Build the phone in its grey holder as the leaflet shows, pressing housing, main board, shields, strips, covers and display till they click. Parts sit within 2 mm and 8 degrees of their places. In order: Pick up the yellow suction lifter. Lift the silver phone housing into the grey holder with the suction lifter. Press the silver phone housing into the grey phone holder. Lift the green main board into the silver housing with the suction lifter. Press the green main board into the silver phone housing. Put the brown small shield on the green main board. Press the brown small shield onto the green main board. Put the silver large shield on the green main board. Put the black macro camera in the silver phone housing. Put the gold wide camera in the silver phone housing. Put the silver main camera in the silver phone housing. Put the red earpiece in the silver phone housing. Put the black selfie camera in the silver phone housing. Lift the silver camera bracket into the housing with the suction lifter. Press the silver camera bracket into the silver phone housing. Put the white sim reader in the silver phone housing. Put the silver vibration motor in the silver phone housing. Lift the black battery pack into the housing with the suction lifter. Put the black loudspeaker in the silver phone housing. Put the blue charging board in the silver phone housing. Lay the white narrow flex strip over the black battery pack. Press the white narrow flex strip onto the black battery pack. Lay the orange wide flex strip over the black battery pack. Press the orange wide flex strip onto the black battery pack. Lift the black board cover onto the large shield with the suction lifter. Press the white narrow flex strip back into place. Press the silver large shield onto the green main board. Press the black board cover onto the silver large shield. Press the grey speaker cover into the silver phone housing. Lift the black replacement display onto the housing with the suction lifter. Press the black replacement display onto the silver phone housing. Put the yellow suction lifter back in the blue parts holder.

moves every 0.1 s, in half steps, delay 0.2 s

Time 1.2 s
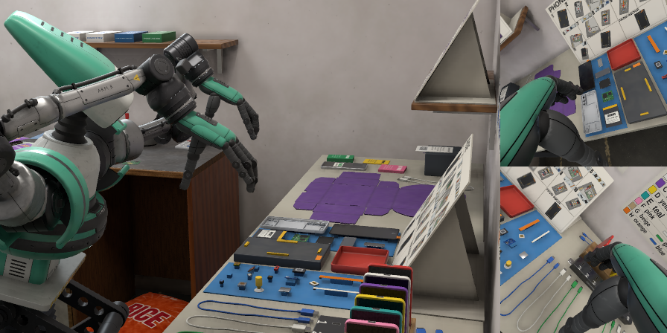C514 R484586559500600500600500495096t515488623i521606624m504606625r487607622l472604602e400555500 L484586662500600500400500504096t515512623i521394624m504394625r487393622l472396602e449590729

hold
B500503498
B501512493
B501525485
B502536478
B503546473
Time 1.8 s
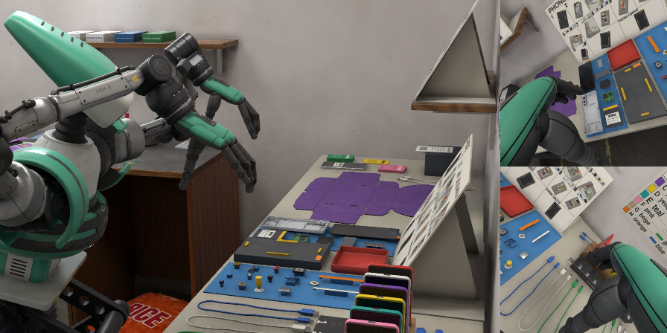C514 R483586559500600500600500493096t515488623i521606624m504606625r487607622l472604602e399555502 L485585663500600501400500505096t515512623i521394624m504394625r487393622l472396602e450590730

B504553469
R502500502 B504557466
B504559464
B504558465
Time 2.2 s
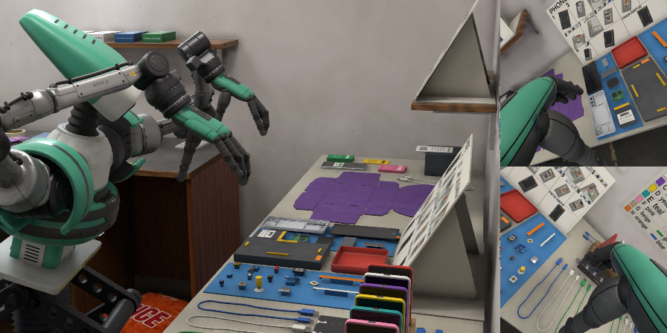C514 R480586574500600500599500483096t515488623i521606624m504606625r487607622l472604602e390555525 L493586677500600500401500515096t515512623i521394624m504394625r487393622l472396602e465590747

B504554467
B504548471
B503540477
B502529483
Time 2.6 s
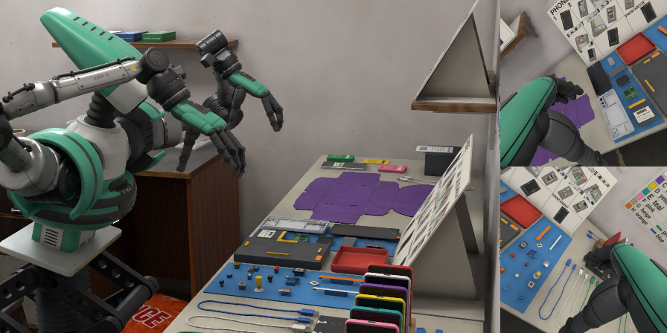C514 R479586588500600499596500474096t515488623i521606624m504606625r487607622l472604602e384555548 L501586689500600500403500525096t515512623i521394624m504394625r487393622l472396602e481590761

B500516490
hold
hold
hold
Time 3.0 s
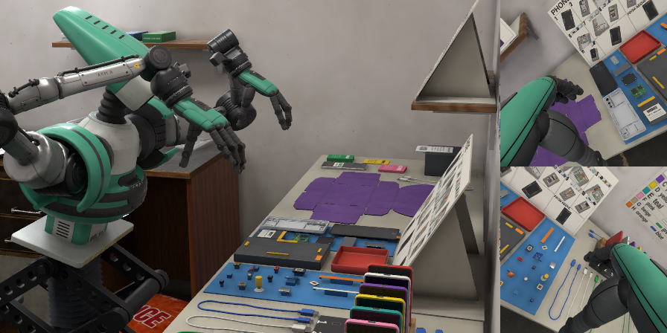C514 R479586593500600499596500471096t515488623i521606624m504606625r487607622l472604602e383555556 L505586693500600500404500528096t515512623i521394624m504394625r487393622l472396602e486590766

hold
hold
hold
hold
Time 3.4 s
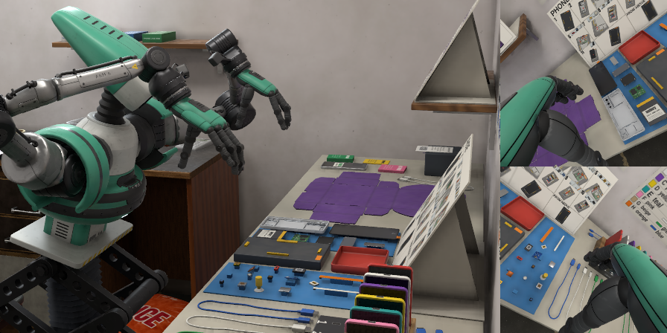C514 R479586592500600500596500471096t515488623i521606624m504606625r487607622l472604602e383555556 L504586692500600500404500528096t515512623i521394624m504394625r487393622l472396602e486590766

hold
hold
hold
E494497
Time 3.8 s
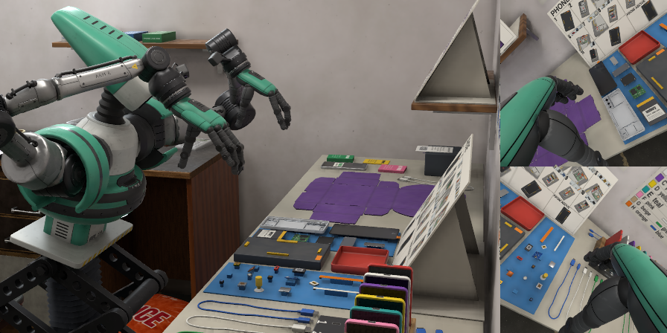C514 R479586592500600500596500471096t515488623i521606624m504606625r487607622l472604602e383555556 L504586692500600500404500528096t515512623i521394624m504394625r487393622l472396602e486590766

E474490
E451481
E438476
E448480
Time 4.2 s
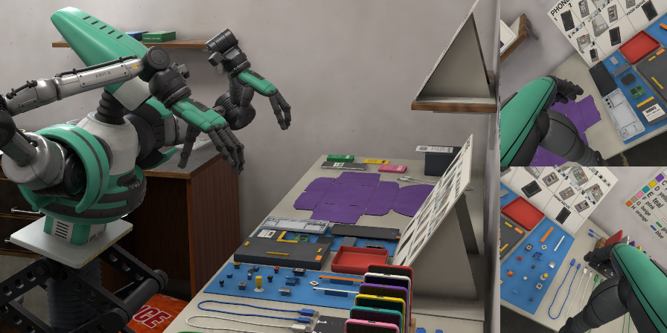C514 R479586592500600500596500471096t515488623i521606624m504606625r487607622l472604602e383555556 L504586692500600500404500528096t515512623i521394624m504394625r487393622l472396602e486590766

hold
hold
hold
hold
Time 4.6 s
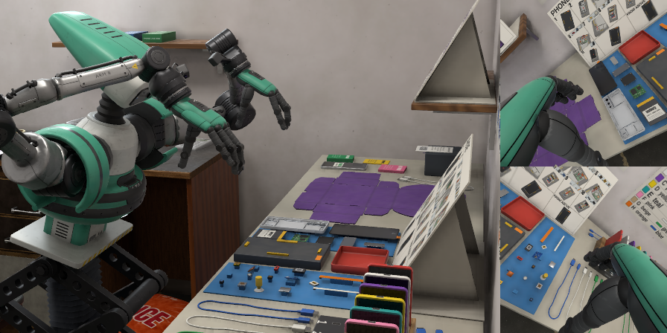C514 R479586592500600500596500471096t515488623i521606624m504606625r487607622l472604602e383555556 L504586692500600500404500528096t515512623i521394624m504394625r487393622l472396602e486590766

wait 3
R499500498
R496500495
R493502485499496503500e491506499
R490506476497494505500e487508498
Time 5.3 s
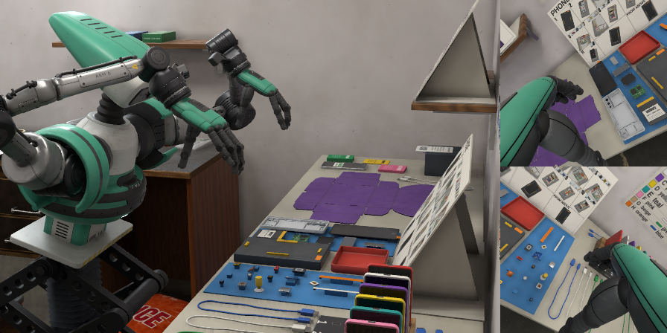C514 R478586592500600500596500471096t515488623i521606624m504606625r487607622l472604602e383555555 L504586692500600500404500528096t515512623i521394624m504394625r487393622l472396602e486590766

R485508467498492507500e482514495
R479510461499490509500e477520495
R476514457499486511500e475524493
R473520454499482511500e474528491
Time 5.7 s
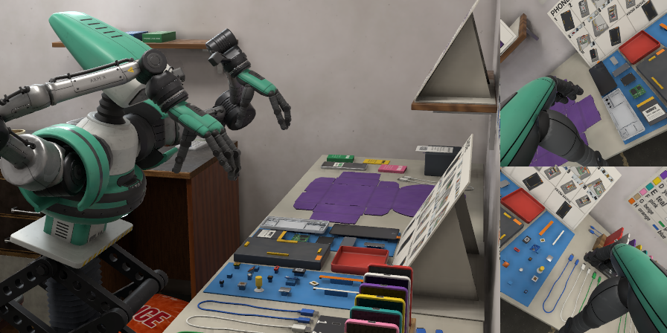C514 R475588585495600498597504476096t515488623i521606624m504606625r487607622l472604602e379558554 L504586692500600500404500528096t515512623i521394624m504394625r487393622l472396602e486590766

R472524452502476512500e474534490
R471530455504472511500e475538489
R470536459503468510500e480542490
R473538467505462509500e482544489
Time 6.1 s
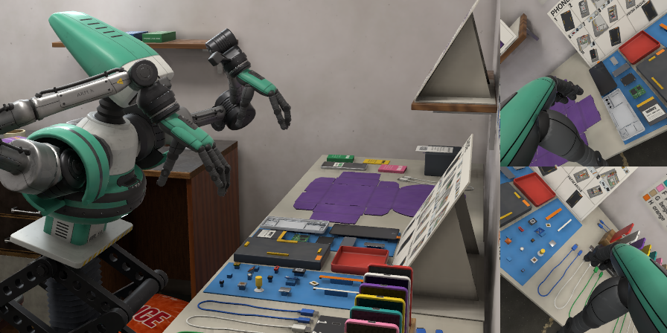C514 R470593576488599498599512491096t515488623i521606624m504606625r487607622l472604602e375564553 L504586692500600500404500528096t515512623i521394624m504394625r487393622l472396602e486590766

R477542474506458506500e490546488
R481546481506454504500e496548487
R486548488507448502500e501550485
R491548497508446499500e506548486
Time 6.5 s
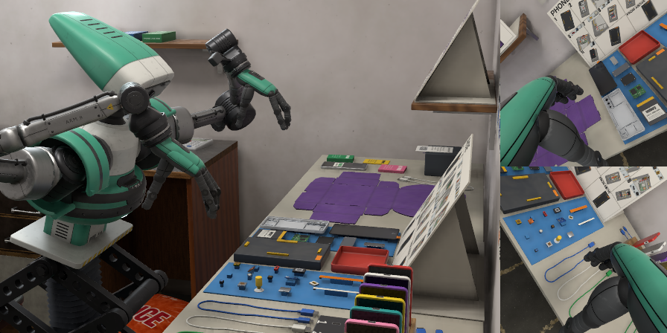C514 R464603568483598498595517525096t515488623i521606624m504606625r487607622l472604602e371577549 L504586692500600500404500528096t515512623i521394624m504394625r487393622l472396602e486590766

R497546503507446496500e515542487
R501544510506444494500e517542486
R505540515506446494500e523536486
R506536519506448492500e525530488
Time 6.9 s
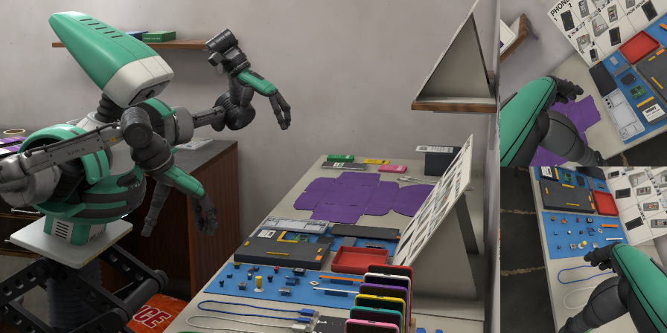C514 R463612568486599497581513557096t515488623i521606624m504606625r487607622l472604602e372584547 L504586692500600500404500528096t515512623i521394624m504394625r487393622l472396602e486590766

R507534521505452490500e524524488
R509528520505456490500e523520493
R508522518505462490500
R507520517504468492500
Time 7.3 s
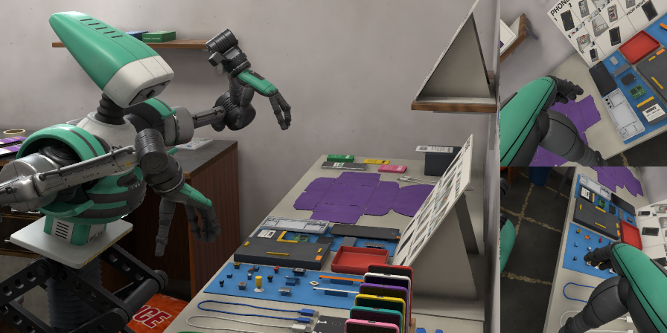C514 R465620572493600498554506584096t515488623i521606624m504606625r487607622l472604602e377591545 L504586692500600500404500528096t515512623i521394624m504394625r487393622l472396602e486590766

R504516513502474493500
R504512511503480495500
R502506508501486497500
R501502504
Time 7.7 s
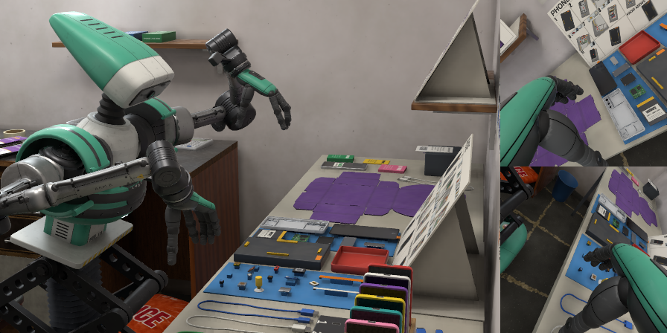C514 R466624576499600499533501594096t515488623i521606624m504606625r487607622l472604602e381593544 L504586692500600500404500528096t515512623i521394624m504394625r487393622l472396602e486590766

R501500502500498500500
R500500500
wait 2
L499500498500502500500
L502508487503510501500
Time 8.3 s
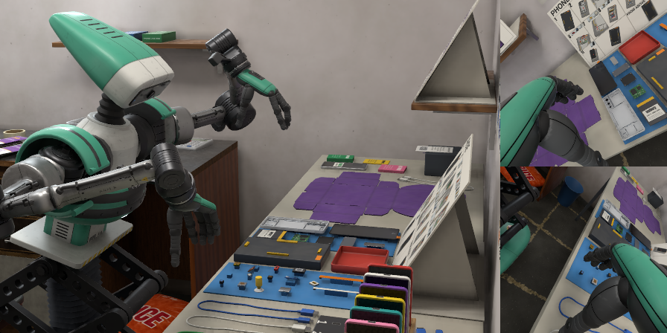C514 R467625577500600500529500596096t515488623i521606624m504606625r487607622l472604602e383594543 L504586692500600500404500528096t515512623i521394624m504394625r487393622l472396602e486590766

L507522468506526504500e507504489
L510540446507544508500e507506489
L512556425507560510500e510506486
L512570412505572509500e514510479
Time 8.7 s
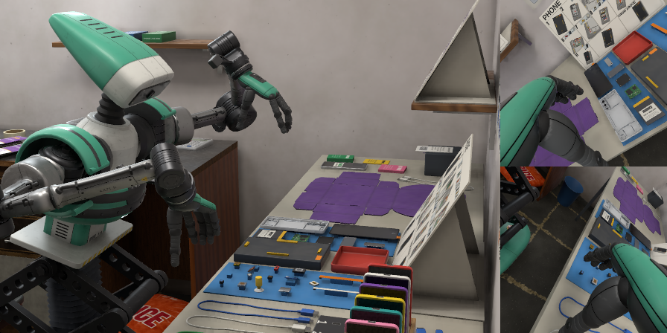C514 R466625577500600500529500596096t515488623i521606624m504606625r487607622l472604602e383594543 L505588689499600503407498537096t515512623i521394624m504394625r487393622l472396602e487590764

L509580405500578506500e516518478
L507586405493576504500e514520479
L505586412490570501500e512520479
L503580425487560498500e509518482
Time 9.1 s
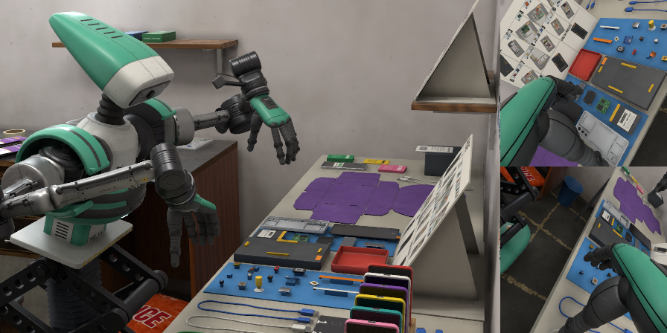C514 R467625577500600500529500596096t515488623i521606624m504606625r487607622l472604602e383594543 L508605669495599509443489581096t515512623i521394624m504394625r487393622l472396602e491594758

L504568440486548494500e506516487
L502552455488534495500e505514490
L502532474491518497500e503510495
L501512489e499504503
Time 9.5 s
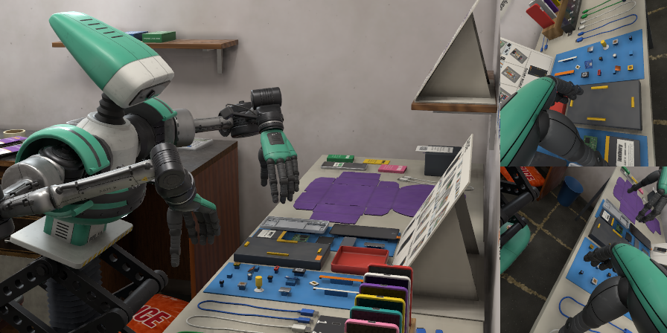C514 R466625577500600500529500596096t515488623i521606624m504606625r487607622l472604602e383594543 L510621653499600503481497598096t515512623i521394624m504394625r487393622l472396602e494597754

L497504499497502499500
L498498501
hold
hold
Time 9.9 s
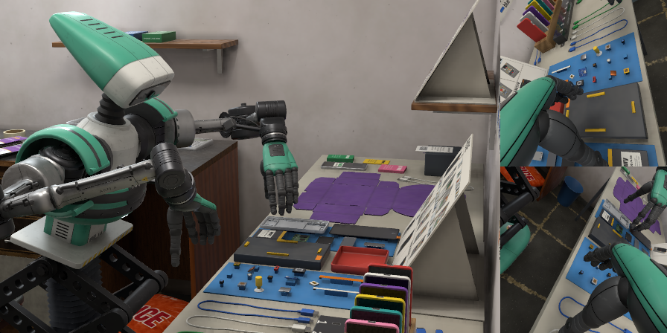C514 R466625577500600500529500596096t515488623i521606624m504606625r487607622l472604602e383594543 L510623651500600500486500599096t515512623i521394624m504394625r487393622l472396602e493597754

Ri499500500m500495500r500499500
Ri497500500m500471496r500482501l500495503
Ri495500500m501446477r501452490l503467506
Ri495500500m502447460r502437461l507440489
Rm502468455r502455449l507442460
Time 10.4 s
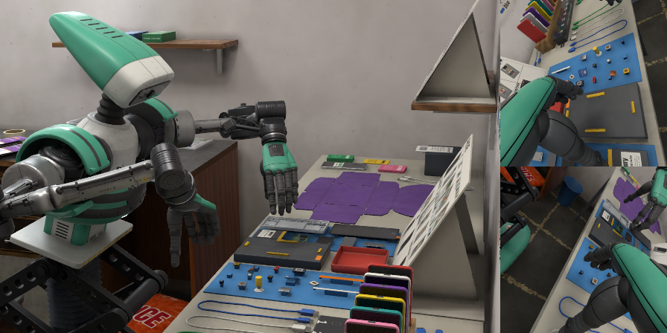C514 R467625577500600500529500596094t515488623i519606624m504588624r488596623l472601604e383594543 L510623651500600500486500599096t515512623i521394624m504394625r487393622l472396602e493597754

Rr501481459l502469454
Rm500499489l501494468
Rm500499496r501500496l501501491
Rr501500498l501500498
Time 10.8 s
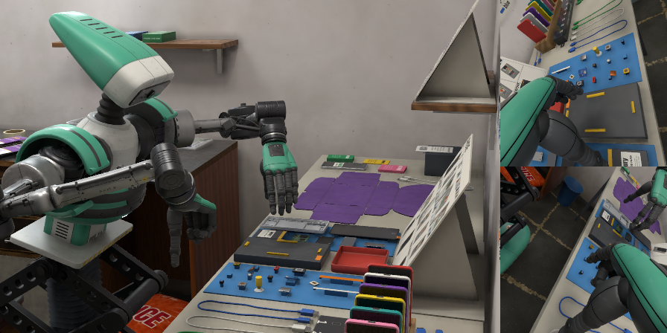C514 R467625577500600500529500596072t515488623i515605624m506544577r489540572l478538566e383594543 L510624651500600500486500599096t515512623i521394624m504394625r487393622l472396602e493597754

Rr500500498l501500498
Rr500500498l500500498
Rr500500498 Lr500502500
Rr500500498l500500499 Li501500500m501500500r500520501l501508504
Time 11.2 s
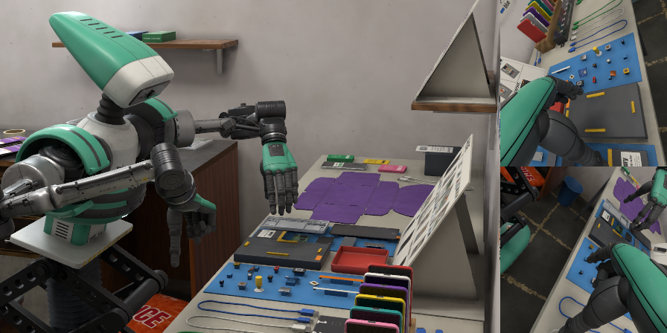C514 R467625577500600500529500596072t515488623i515605624m506543574r490540568l479539560e383594543 L510624651500600500486500599096t515512623i521394624m504394625r487393622l472396602e493597754

Li502500500r501552487l503537506
Lm502500500r502563457l507561486
Li502500500r502543447l506555457
Lr502515460l505527453
Lr501501486
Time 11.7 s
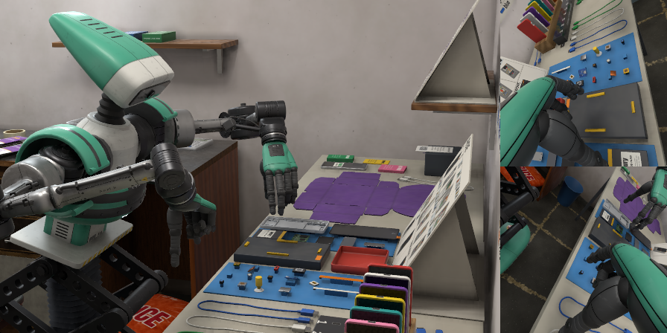C514 R467625577500600500529500596071t515488623i515605624m506543574r490540567l479539559e383594543 L510624651500600500486500599096t515512623i523394624m506394625r489455595l475447601e493597754

Lr500500498l500499491
Lr500500498
Lr500499497l500500499
Lr500500498l500500499
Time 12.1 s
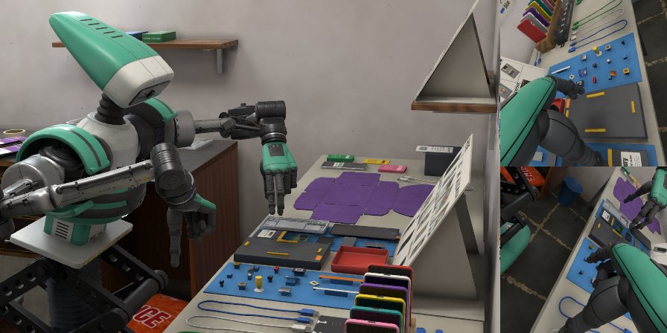C514 R467625577500600500529500596071t515488623i515605624m506543574r490540567l479539559e383594543 L510623651500600500486500599096t515512623i524395624m506394625r490460570l479461561e493597754

Lr500500498
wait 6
L499498498i500502501
L498486488500502500500t500494501i500509501m500506500
L495476472500504500500t500489501i500514501m500512500
L490480442500510500500t500489501i500512500m500512500
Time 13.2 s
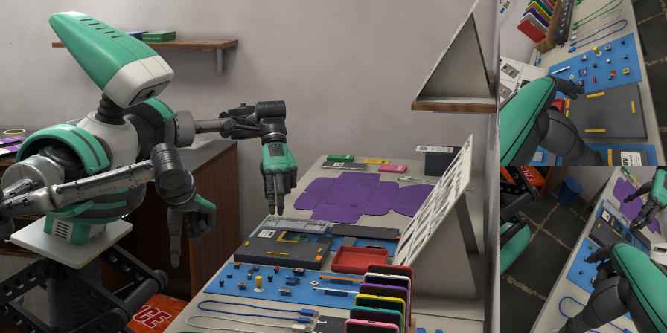C514 R467625577500600500529500596071t515488623i515605624m506543574r490540567l479539559e383594543 L510623651500600500486500599096t515512623i524396625m506394625r490460566l479461560e494597753

L486492416500514500500t500487500i500510499m500512500
L485500402500516500500t500487500i500511500m500512500e525492408
L485500400500516500500t500487500i500512500m500512500e519490403
L483500400500516500500t500487500i500513500m500512500e513492401
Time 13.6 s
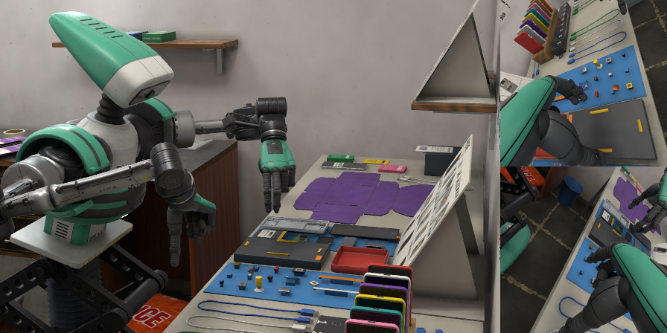C514 R467625577500600500529500596071t515488623i515605624m506543574r490540567l479539559e383594543 L508620637500600500494500600072t515497624i524412625m506409625r490460566l479461560e500596737

L483500400499518498500t500489500i500512500m500512500e504496402
L485498400497518499500t500490500i500511500m500512500e497494398
L485500400497516499500t500491500i500505500m500510500e489494401
L483504402497516499500t500496500i500504500m500505500e482496399
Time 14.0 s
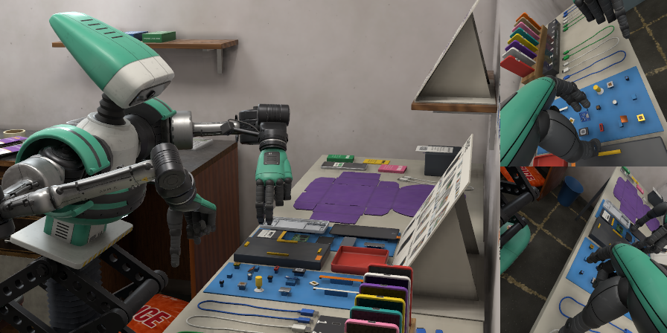C514 R467625577500600500529500596071t515488623i515605624m506543574r490540567l479539559e383594543 L505620615500600501507499600041t515482624i524427625m506424625r490460566l479461560e501594715

L485510408497516499500t500497500m500503500e476500407
L490530436497510499500t500501500i500501500
L495552466499504498500t500493499i499504499m500504499r500500499l500500499
L500562487497502499500t500498500i499500500m500501500r499500500l501500500
